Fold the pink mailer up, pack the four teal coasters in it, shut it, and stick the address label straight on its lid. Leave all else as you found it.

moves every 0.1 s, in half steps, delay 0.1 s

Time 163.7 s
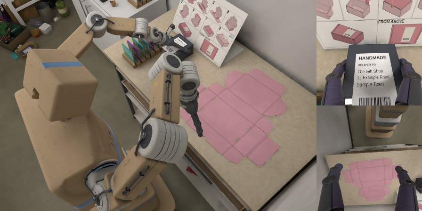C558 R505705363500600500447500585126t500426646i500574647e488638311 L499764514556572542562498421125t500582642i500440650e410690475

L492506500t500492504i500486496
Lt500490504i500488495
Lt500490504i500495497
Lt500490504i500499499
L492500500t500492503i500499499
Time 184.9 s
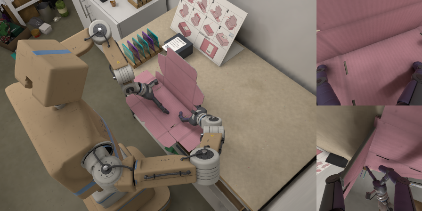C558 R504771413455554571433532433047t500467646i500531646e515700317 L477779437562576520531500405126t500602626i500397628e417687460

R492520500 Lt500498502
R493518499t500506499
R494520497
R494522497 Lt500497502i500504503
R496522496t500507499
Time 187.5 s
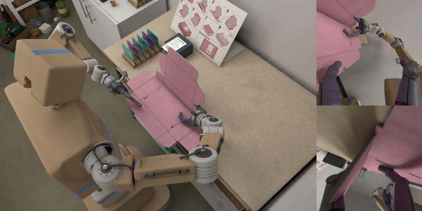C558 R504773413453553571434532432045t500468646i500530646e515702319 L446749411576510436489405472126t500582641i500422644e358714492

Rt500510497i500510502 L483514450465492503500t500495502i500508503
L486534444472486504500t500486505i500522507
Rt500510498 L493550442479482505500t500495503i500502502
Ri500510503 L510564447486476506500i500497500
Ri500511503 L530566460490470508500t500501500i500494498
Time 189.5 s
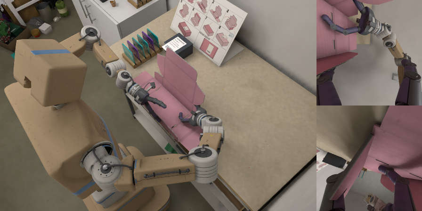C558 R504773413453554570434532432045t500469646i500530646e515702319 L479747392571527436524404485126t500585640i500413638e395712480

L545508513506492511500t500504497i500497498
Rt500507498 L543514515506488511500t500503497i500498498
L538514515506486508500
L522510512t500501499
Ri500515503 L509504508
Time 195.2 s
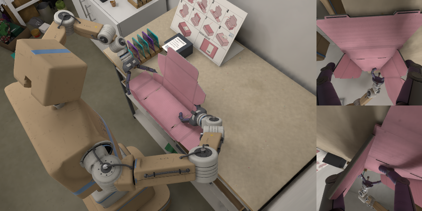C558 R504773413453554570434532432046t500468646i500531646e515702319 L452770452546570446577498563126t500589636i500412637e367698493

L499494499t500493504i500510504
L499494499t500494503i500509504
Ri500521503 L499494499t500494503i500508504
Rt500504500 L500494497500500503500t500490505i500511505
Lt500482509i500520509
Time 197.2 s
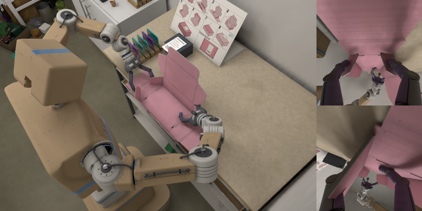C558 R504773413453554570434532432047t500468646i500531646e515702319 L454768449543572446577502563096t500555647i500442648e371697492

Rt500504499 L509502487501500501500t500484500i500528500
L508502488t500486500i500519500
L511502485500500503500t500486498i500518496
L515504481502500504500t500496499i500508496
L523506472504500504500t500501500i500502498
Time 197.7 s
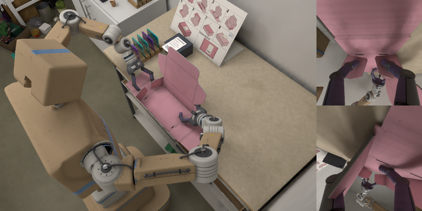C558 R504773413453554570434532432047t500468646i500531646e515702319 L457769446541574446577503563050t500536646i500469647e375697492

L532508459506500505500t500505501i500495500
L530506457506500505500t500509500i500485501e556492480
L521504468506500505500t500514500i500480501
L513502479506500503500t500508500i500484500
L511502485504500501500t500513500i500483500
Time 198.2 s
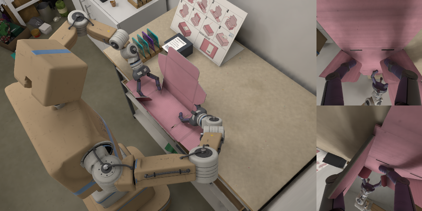C558 R504773413453553570434532432047t500468646i500531646e515702319 L463771438537578450577504563074t500547646i500457647e386696488

L509502487504500501500t500511500i500483499
L508502488504500501500t500518498i500477497
L507500490t500516498i500480497
Ri500521503 Lt500513498i500485497
L485492514t500507498
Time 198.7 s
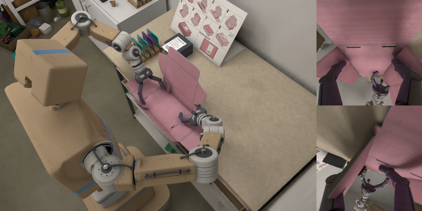C558 R504773413453553570434532432047t500468646i500531646e515702319 L466772435537580452577502563118t500567645i500433646e390695485

L464484540i500494498
L451478558t500501499i500498499
Rt500505499 L448476564t500490502i500510503
L460482547t500481504i500523506
L480490522t500473504i500536505
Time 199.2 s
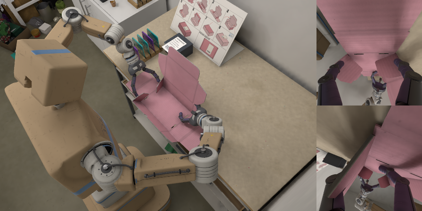C558 R504773413453554570434532432047t500468646i500531647e515702319 L456768447537580452577502564116t500565645i500433646e380693490

Lt500502500i500501500
Lt500504500i500503499
Lt500513498i500484497
Li500490498
Ri500522502
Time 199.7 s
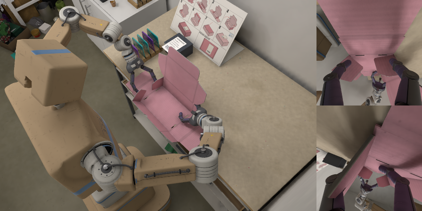C558 R504773413453554570434532432047t500468646i500531647e515702319 L455767448537580452577502563100t500560647i500444648e377692491

hold
Lt500501500i500497500
Lt500513499i500486499
Lt500521494i500475491
Lt500531483i500467483
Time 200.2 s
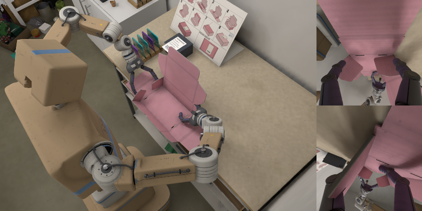C558 R504773413453554570434532432047t500468646i500531647e515702319 L455767448537580452577502563126t500572646i500429646e377692491

Lt500526482i500473483
hold
Li500493495
Rt500505499
hold
hold
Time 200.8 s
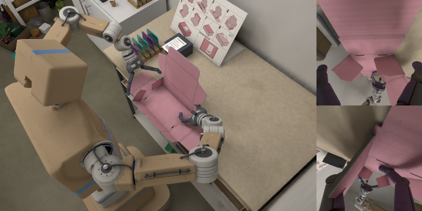C558 R504773413453554570434532432047t500468646i500531647e515702319 L455767448537580452577502563126t500602627i500397628e377692491

L500510494498500496500
L504528487491500489500
L509536481485502484500
L514536475483502480500
L520524469488500484500
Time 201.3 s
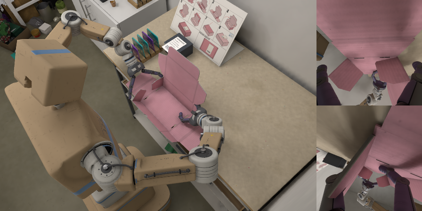C558 R504773413453554570434532432047t500468646i500531647e515702319 L457773445542573446578500562126t500602627i500397628e376698491

L524514465492500490500
L518506471496500496500
L509502484
hold
Lt500499501i500502501
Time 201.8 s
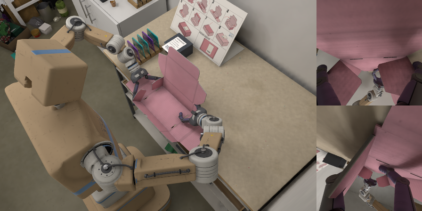C558 R504773413453553570434532432047t500468646i500531647e515702319 L462776439547567442578499562126t500602626i500397628e378705490

Rt500506499 L499498501t500498501i500503502
Lt500494504i500508506
L500498500t500490507i500514510
Ri500521502 Lt500493505i500511507
Lt500492506i500511507
Rt500504499 L500498497i500506504
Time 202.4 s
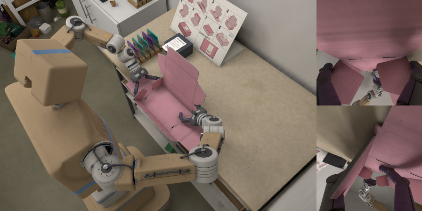C558 R504773413453554570434532432046t500469646i500532647e515702319 L462776439547567443578499562126t500596630i500408636e378705490

Lt500493505i500506504
L501498496t500497502i500499500
Lt500492505i500506502
Rt500503500 L501498496t500498502i500502501
Lt500501500i500509505
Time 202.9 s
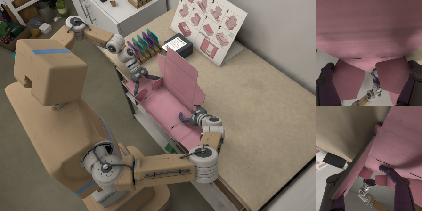C558 R504773413453554570434532432046t500469646i500531647e515702319 L462776440547567443578499563126t500594632i500410637e378705490

L501496496t500497502i500514508
L503496497t500490506i500523510
Rt500503499 L506496500t500483509i500531511
L506496500t500483509i500529509
Lt500484508i500523507
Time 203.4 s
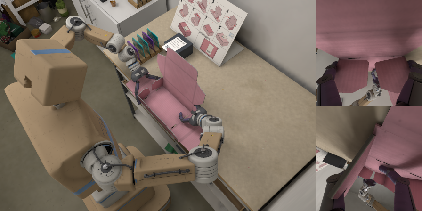C558 R504773413454554571434532432046t500469646i500531647e515702319 L462775440547567442578499563126t500591634i500422643e379704490

Lt500484509i500524508
Rt500499500 Lt500489507i500516507
Rt500498500 Lt500483509i500527509
Rt500497500 Lt500483508i500531509
Lt500483508
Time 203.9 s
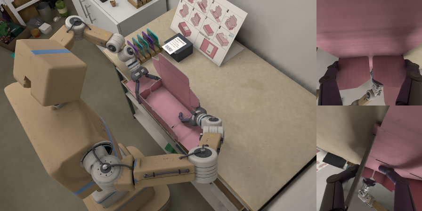C558 R504773413454554571434533432044t500470646i500531646e515702319 L462775440547567443578499563126t500586638i500422644e378704490

L505500494i500532508
Ri500523502
Lt500482507
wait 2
R493520496
R493506496 Lt500478509i500539509
R494490497t500498501i500525502 Lt500477509i500541508
R497480495497502500500t500498500i500525501
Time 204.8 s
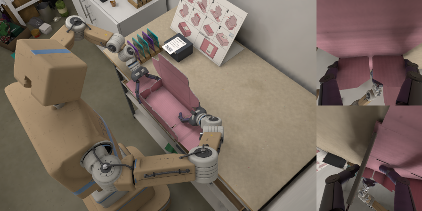C558 R504773413454554570434532432050t500468646i500535648e515702318 L463775440547567442578499562126t500585639i500423644e378704490

R506478487493504505500t500499500i500517499 L501500496500500500500i500541508
R529482464485508511500i500500499
R549488439477510514500i500483499
R558488426471512514500i500480499
R555486423467512510500i500485499
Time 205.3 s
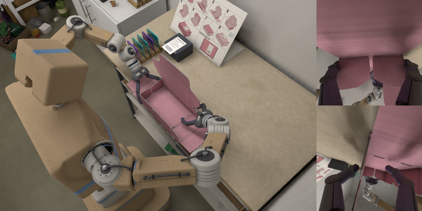C558 R511769404454559566428518433061t500467646i500544648e515697314 L463775440547567442578499562126t500586638i500424644e379704490

R544484421465512506500e500470482
R525486421469510502500
R483496420477504498500e497484452
R451506426486500495500e494492438
R456506453e495498458
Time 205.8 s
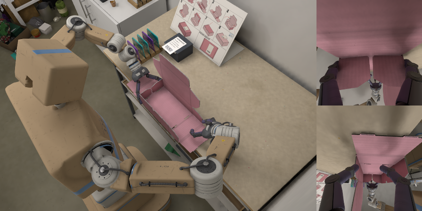C558 R516767384457573554422500437051t500466646i500534647e515689304 L463775440547567442578499562126t500586638i500424644e379704490

R479500481
hold
hold
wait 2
R497498500
R497498503
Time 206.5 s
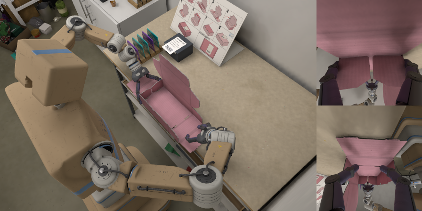C558 R513768380458574552422500437051t500466646i500534647e514689298 L463775440547567442578499562126t500586639i500423644e379704490

hold
hold
hold
Rt500496501i500503500
Rt500479501i500521501
Rt500455495i500543496
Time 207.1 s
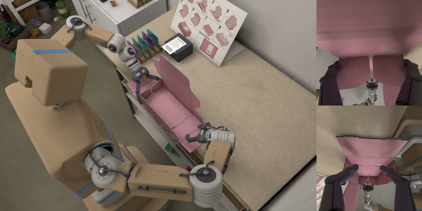C558 R513768381458574552423500437056t500464647i500536647e514689299 L463775440547567442578499562126t500586639i500423644e379704490

Rt500444483i500557485
Rt500456480i500548480
hold
hold
Rt500491493
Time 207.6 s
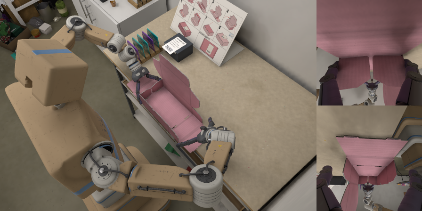C558 R513768381458574552423500437126t500406633i500600630e514689299 L463775440547567442578499562126t500586639i500423644e379704490

Rt500496496
Rt500499498
R497498503 L497500503
R493498510 L495500512
R494498516500502500500 L494500519
R492496517 L494500522t500476509i500539508
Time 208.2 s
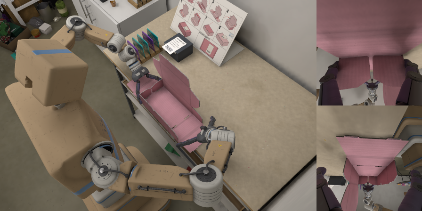C558 R512768381458574552423500437126t500399627i500601629e514689299 L463775441547567442578499562126t500586639i500423644e378704490

R494496513 L495500517
hold
hold
R497498500
hold
R492498509t500505504i500494503
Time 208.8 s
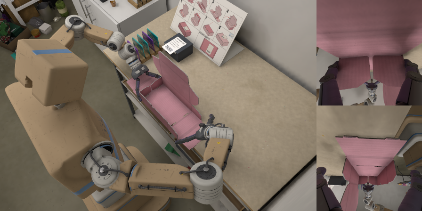C558 R511768384458574553422500437126t500399626i500601629e515689301 L463775444547567442578499562126t500586639i500423644e377704490

R481502521503500503500
R473506530506502505500t500505504i500494503
R472508531507502507500t500504504i500496502
R476504524507502504500t500504504i500496503
R486500512504500501500t500504504
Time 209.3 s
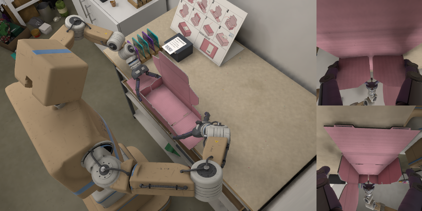C558 R507769390456571555422500438126t500405631i500592634e515692303 L462775444547567442578499562126t500586639i500423644e377704490

R496494502t500505504i500495503
Rt500502501i500499501
R500494497t500507503i500490505
R500494497t500505504i500497503
R500494497499500499500t500502503i500497503
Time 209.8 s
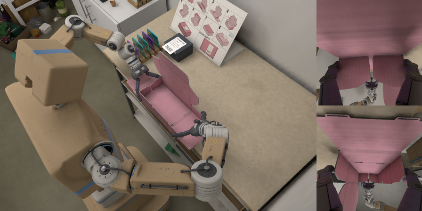C558 R506769391456570556422500438126t500411636i500587638e515693303 L462775444547567442578499562126t500586639i500423644e377704490

R499494499t500501502i500498502
Rt500506503i500495503
R497494500t500505503i500494503
Rt500510504i500485506 L499500499500502500500
Rt500504502i500492503
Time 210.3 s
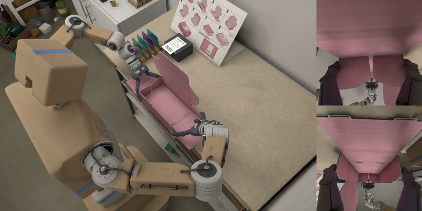C558 R506769391456570556422500438126t500418642i500581642e515693303 L462775444547567442578499562126t500586639i500423644e377704490

R497496500t500504502i500494503 L499500499500500500500
R496496502499500499500t500508504i500491504
Rt500510504i500488505
R496498502t500510504i500486505
R496498502t500509502i500486503
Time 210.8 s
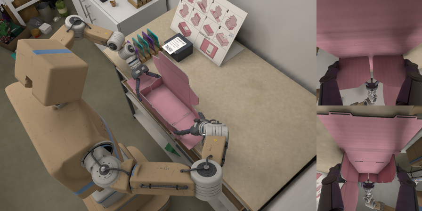C558 R506768391456571556422500438124t500429647i500569648e515692304 L463775444547567442578499562126t500586639i500423644e378704490

R495498503t500508502i500488502
R495498503t500508501i500490501
R495498503t500508501i500489501
R495498503499500499500t500509500i500488500
R495498503t500510500i500486500
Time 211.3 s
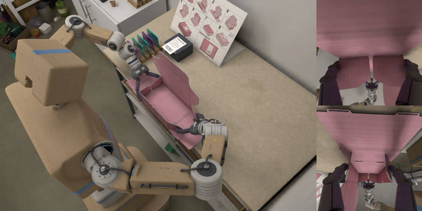C558 R505768392456571556422500438100t500439649i500556650e515692304 L463775444547567442578499562126t500586639i500423644e378704490

R495498503t500510499i500487499 Lt500475509i500538508
R495498503t500511499i500487498
R495498503t500510498i500489497
R493498505t500506498i500496497
R493498505t500500499i500501500
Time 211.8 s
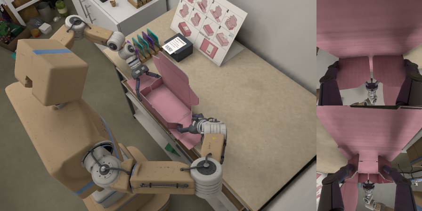C558 R504768393457571555422500438071t500453648i500540648e515692305 L463775444547567442578499562126t500585639i500423644e378704490

R492498506499500499500t500496501i500504502
R492498506t500503501i500497501
R490498508t500502501i500497501
R489500509
R489502512499500499500t500498500i500501500
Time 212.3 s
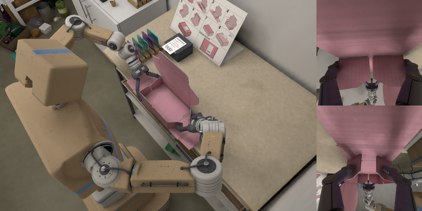C558 R503769394457572555422500438070t500454648i500540649e515692306 L463775444547567442578499562126t500585639i500423644e377704490

R488502513t500501500i500499500
R487502515499500499500i500498500
R481504518497500497500t500504500i500496500
R476508527496500496500t500504500i500496500
R476506527496500496500i500496500
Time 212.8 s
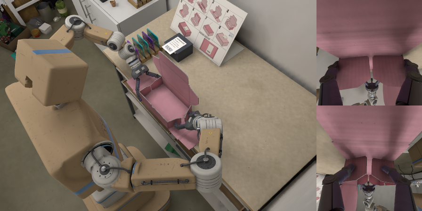C558 R501770398458573553421500438067t500455648i500539649e515692310 L462775444547567442578499562126t500585639i500423644e377704490

R483502519
R496490502 L501500493
R513472477
R520466469i500498501e497478476
R514480478t500499500i500506500e498484487 Le511494497
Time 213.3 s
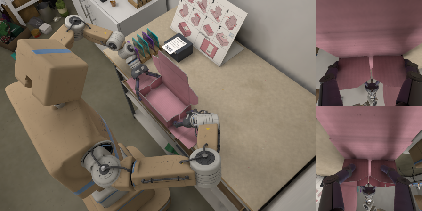C558 R500769399459575552421500438061t500458648i500536649e515691311 L462775444547567442578499562126t500586638i500423644e377704490

Rt500497499i500509499
Rt500496499i500509498
Rt500496499i500507498
hold
R498496485504508501500t500500499i500501499
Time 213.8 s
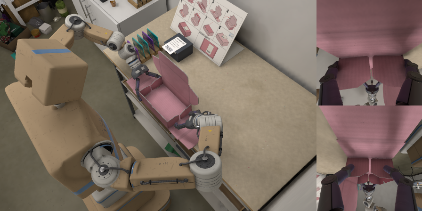C558 R502766396459575552421500438074t500454647i500544647e515689309 L462775444547567442578499562126t500586638i500423644e378703490

R499492459510520507500
R500490441518530510500t500503500i500497500
R497492438519532512500t500507500i500490500
R494494444518532510500t500502500i500496500
R491496447518534510500t500507499i500489499
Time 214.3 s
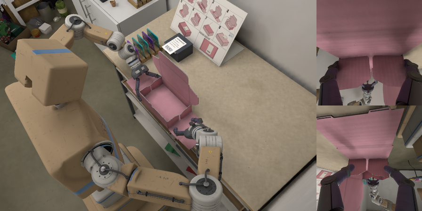C558 R502765387466567566411501453069t500457646i500542647e512694290 L462775444547567442578499562126t500586638i500423644e378703490

R489498455519534512500t500499500i500502500
R485498463519532512500t500499500i500503500
R480502469520534510500t500499500i500504500
R474506472520534510500i500501500
R467510473519532512500t500502500i500496500 Lt500474509i500537508
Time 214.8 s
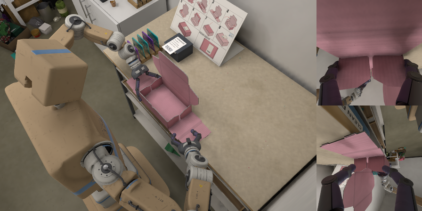C558 R500765376483552584402497482065t500459646i500540646e502700268 L462775444547567442578499562126t500586638i500423644e378703490

R463514475519532512500t500506500i500490499
R462516477519532512500t500503500i500497500
R462518477520532510500t500501500i500502500e493538499
R464520481520534510500i500503500e498556511
R469522483519534512500i500501500e500568521
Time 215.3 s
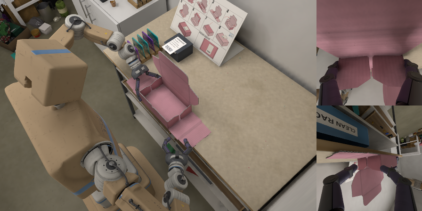C558 R492769370504537593401487510056t500463646i500536646e496706262 L462775444547567442578499562126t500585639i500423644e378703490

R475520489519534512500t500503500i500495500e494580527
R483518492519536512500t500506499i500490499
R489514498515536511500t500502500i500497500
R493512502512536511500t500499501i500503501
R495510506510536509500t500498501i500504501e458588526
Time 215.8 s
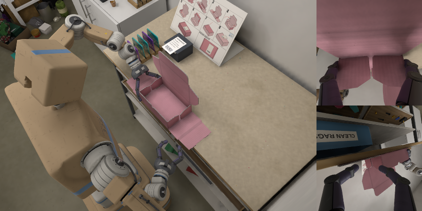C558 R487774367530524592411473536047t500467645i500530646e494726269 L462775444547567442578498562126t500585639i500423644e378703490

R495510509509538511500e439590520
R496510513511540512500e427588521
R498510517511538512500e422582527
R500508518508538512500e417576530
R503506521508538512500e411570536
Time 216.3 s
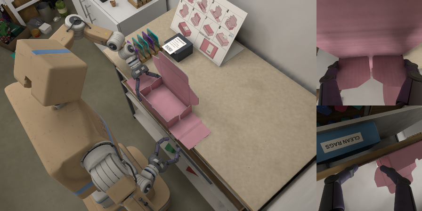C558 R487777369556521580430460560053t500465646i500534647e479748275 L462775444547567442578498562126t500585639i500423644e378703490

R510506522506530508500e428552532
R521502522e463526520
R528498523501504501500e490508508
R530496524e500502506
R522494517494498495500e492504503
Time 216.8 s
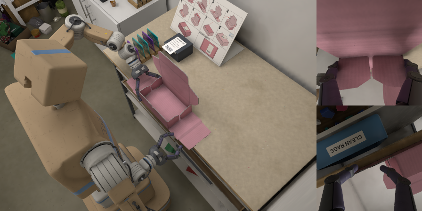C558 R492779375570522568447454571053t500465646i500534647e464759281 L462775444547567442578499562126t500585639i500423644e378703490

R509492508483498482500e474508499
R501488501477498471500e457510497
R500486500476498467500e453510495
R500486500477498469500e463508499
R497484500477496469500t500501500
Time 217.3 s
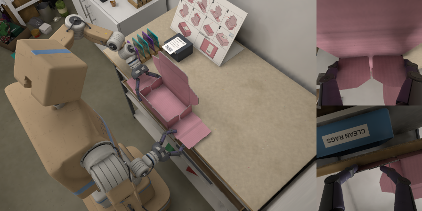C558 R495777377573520566440473575053t500465646i500534647e457761280 L462775444547567442578498562126t500585639i500423644e378703490

R496482502477496469500
R497482503476496470500
R496480504474494469500
R495478506474494469500
R496478507477492469500
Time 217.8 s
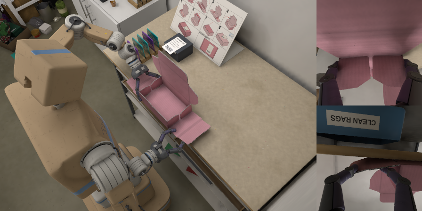C558 R495773378575513565434508575053t500465646i500534647e454762281 L462775444547567442578499562126t500585639i500423644e378703490

R495480509477492469500
R492480509477492469500
R491480510476492467500
R492482512477492469500t500501499
R491484510478490467500
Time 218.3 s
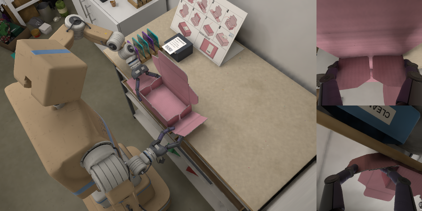C558 R493768381573506568437542565053t500464646i500534647e454762282 L462775444547567442578499562126t500585639i500423644e378703490

R489484512478488467500i500501499
R489486512479488470500
R489486512479488470500t500502500e527494500
R488488513480486469500
R488490511482480473500t500502500i500496500
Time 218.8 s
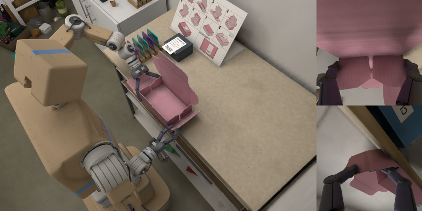C558 R491764384567500574447569549054t500465645i500535646e459761281 L462775444547567442578498562126t500585639i500423644e378703490

R490492505482474481500t500505499i500491499
R490492499484468491500t500505500i500493500
R491494492484466499500t500502500i500498500
R491496489483462504500t500499500i500503500
R491500486480460501500i500504500
